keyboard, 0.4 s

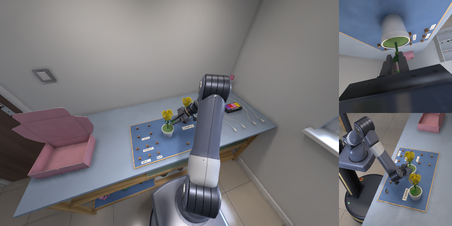R 23 615 524, -77 62 -15, 24 6 -97, 18. Base. Camera 751, 0 71 71, 100 0 0

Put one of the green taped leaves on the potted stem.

> a2 f2 x3
